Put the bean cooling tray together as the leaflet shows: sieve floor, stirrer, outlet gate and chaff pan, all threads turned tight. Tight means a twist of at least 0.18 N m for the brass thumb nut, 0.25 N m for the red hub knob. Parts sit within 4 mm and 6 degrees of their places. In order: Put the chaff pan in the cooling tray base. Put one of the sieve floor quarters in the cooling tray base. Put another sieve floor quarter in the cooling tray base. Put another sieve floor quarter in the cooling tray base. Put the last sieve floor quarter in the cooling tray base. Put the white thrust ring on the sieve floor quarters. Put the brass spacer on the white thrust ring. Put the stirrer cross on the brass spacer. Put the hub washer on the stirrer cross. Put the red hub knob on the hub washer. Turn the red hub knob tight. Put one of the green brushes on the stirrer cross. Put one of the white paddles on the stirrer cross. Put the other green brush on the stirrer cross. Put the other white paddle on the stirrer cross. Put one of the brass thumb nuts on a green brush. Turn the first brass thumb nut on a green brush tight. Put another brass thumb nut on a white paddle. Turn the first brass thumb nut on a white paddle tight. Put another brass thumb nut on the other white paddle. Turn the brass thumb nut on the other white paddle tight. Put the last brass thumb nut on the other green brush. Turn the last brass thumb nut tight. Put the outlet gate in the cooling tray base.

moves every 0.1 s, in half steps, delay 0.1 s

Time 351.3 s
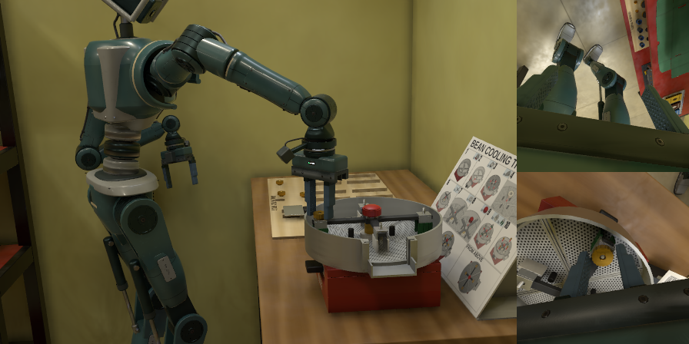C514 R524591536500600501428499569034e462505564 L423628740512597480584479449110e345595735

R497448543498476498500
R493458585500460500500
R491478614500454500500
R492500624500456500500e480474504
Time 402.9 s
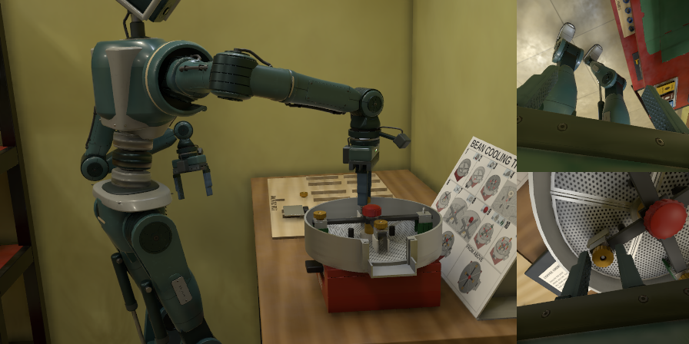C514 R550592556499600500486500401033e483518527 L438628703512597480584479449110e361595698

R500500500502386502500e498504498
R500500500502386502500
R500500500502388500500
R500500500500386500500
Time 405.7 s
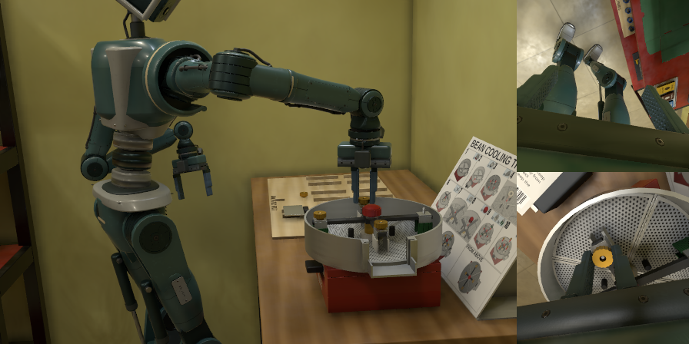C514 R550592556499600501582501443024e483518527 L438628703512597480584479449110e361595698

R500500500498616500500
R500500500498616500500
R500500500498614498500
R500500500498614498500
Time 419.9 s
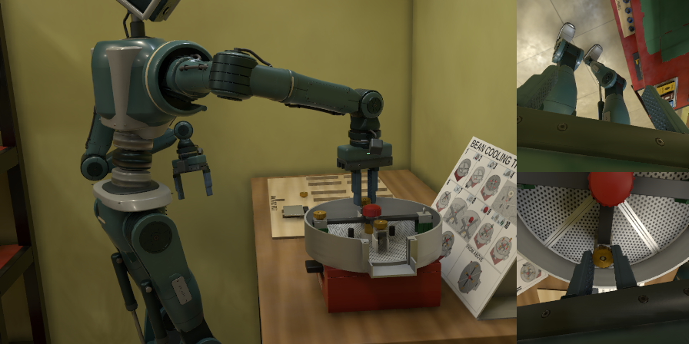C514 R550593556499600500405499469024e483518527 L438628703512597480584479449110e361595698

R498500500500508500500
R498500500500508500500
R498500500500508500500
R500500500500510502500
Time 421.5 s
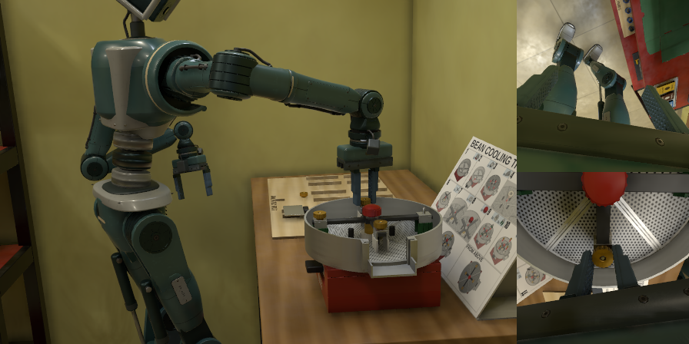C514 R550593556499600501404500474034e483518527 L438628703512597480584479449110e361595698

hold
hold
R500478500500498498500
R499458508500492498500
R492452541500476500500
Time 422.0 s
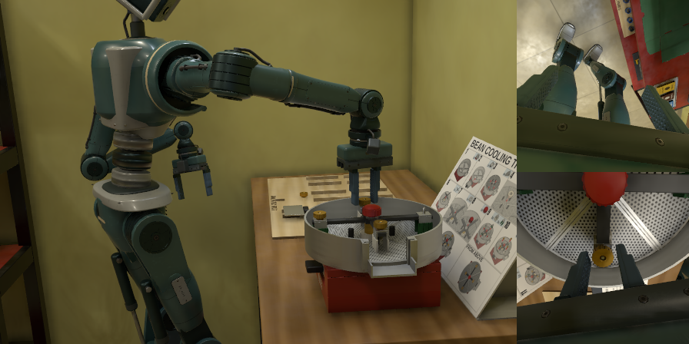C514 R550588556500600500404501471034e482517527 L438628702512597480584479449110e361595698

R487462582500458502500
R484484608500452500500
R481504619500454500500
R479518621500458500500
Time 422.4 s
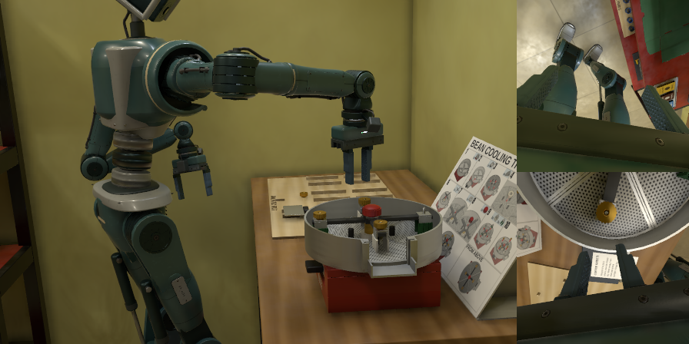C514 R547584573500600500416500446034e488520530 L438628703512597480584479449110e361595698

R481522621500458500500
R481522621500458500500
R481522621500460500500
R479522621500460502500
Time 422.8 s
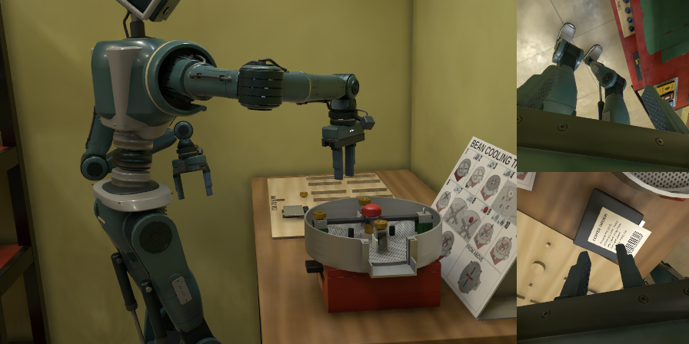C514 R542589602500600500439500421034e501528539 L438627703512597480584479449110e361595698

R479522621500458502500e569536575
R481520621500458500500
R481520623502458498500
R479522621502460500500
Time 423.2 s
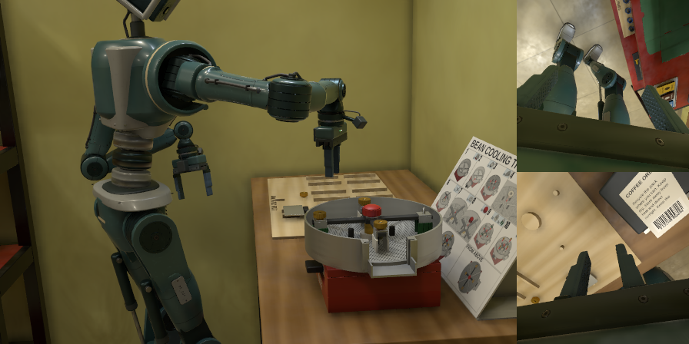C514 R538593624500600499462499407034e515536556 L438627703512597480584479449110e361595698

R479522621500458500500
R479522621500458500500
R479522623500458500500
R481520621502460500500
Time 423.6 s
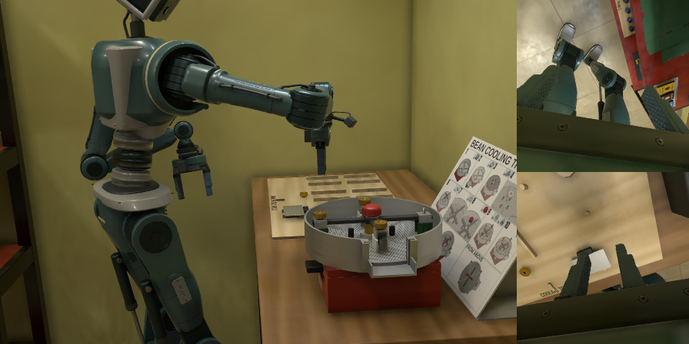C514 R534597650500600500492499400034e523543579 L438628703512597480584479449110e361595698

R481520621502460500500
R481520619500460500500e507508616
R479522621500458500500
R481522621502460498500
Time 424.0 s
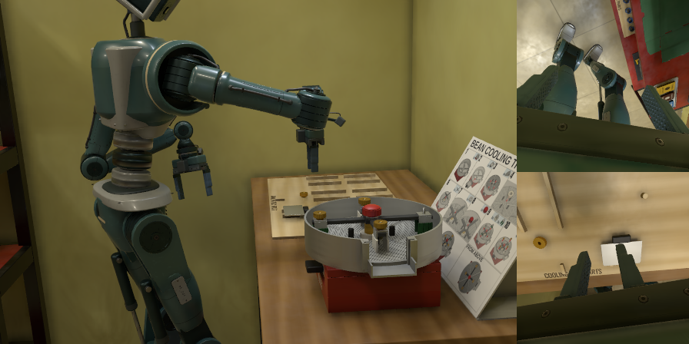C514 R530602675499600499522499402034e525545604 L438628702512597480584479449110e361595698

R482524615502460498500
R485534602502464500500
R487544586502472500500
R492548553502482500500
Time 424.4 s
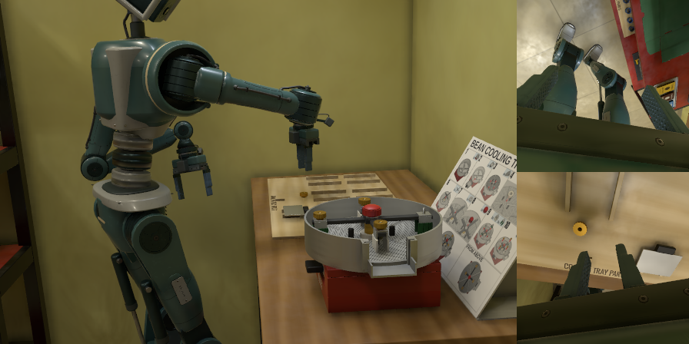C514 R526608699500600499547500412034e519547626 L438628703512597480584479449110e361595698

R497544527502490500500
R501530508
hold
hold
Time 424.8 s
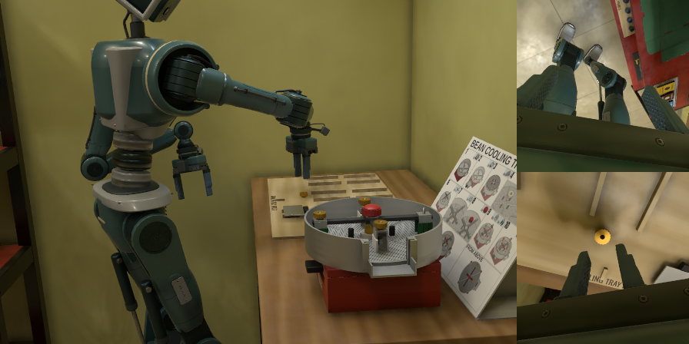C514 R525615704500600500553500415034e516550630 L438628703512597480584479449110e361595698

hold
R504520502
R504540502
R502552502
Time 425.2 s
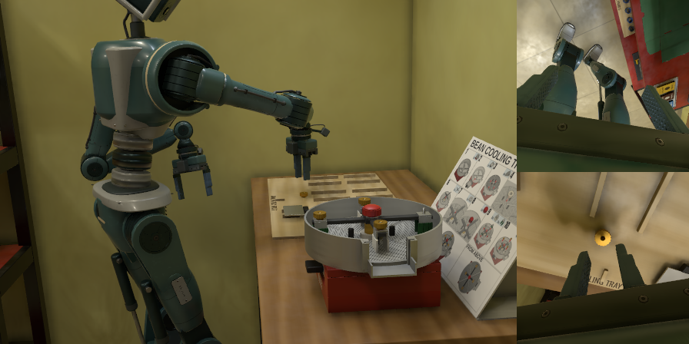C514 R525619704500600500553500415034e515552631 L438628703512597480584479449110e361595698

R502550502
R502546500
R500540500
R500524500
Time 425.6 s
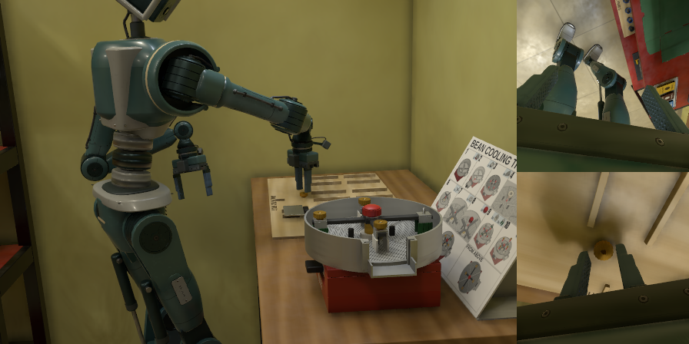C514 R525629705500600500553500415034e512556633 L438628703512597480584479449110e361595698

R500508500500500498500
hold
R500500500500500500480
hold
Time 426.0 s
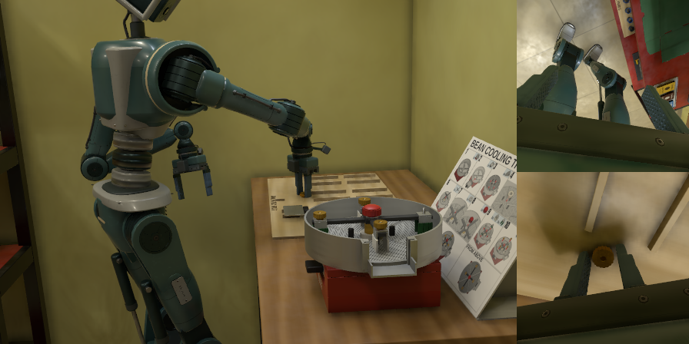C514 R526630705500600500553500415030e512556633 L438628703512597480584479449110e361595698

hold
hold
hold
hold
R500476498500496500500
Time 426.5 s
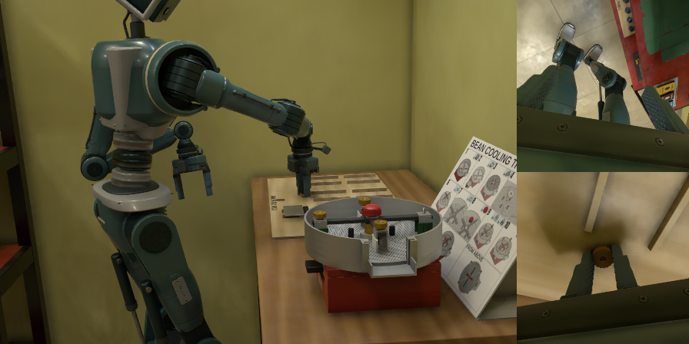C514 R526630705500600500553500415025e512556633 L438628703512597480584479449110e361595698

R503452490500490500500
R513434458500476500500
R524432423500464500500
R533442396500458502500
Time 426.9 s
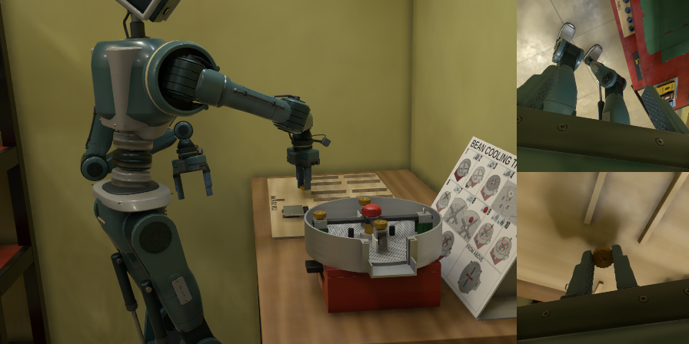C514 R528618696501600501566500425025e519551622 L438628703512597480584479449110e361595698

R537456381498458502500
R539466377498460500500
R538468373498460500500
R539470375498460502500
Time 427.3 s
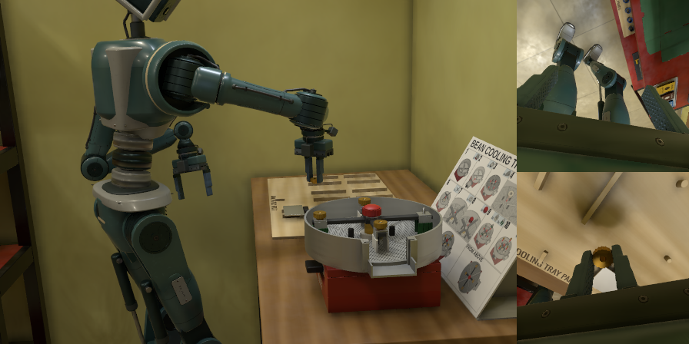C514 R536610671501600501585499447025e525545597 L438628703512597480584479449110e361595698

R539470375498460502500
R539470375500460502500
R538470373500460500500
R539470375498460500500
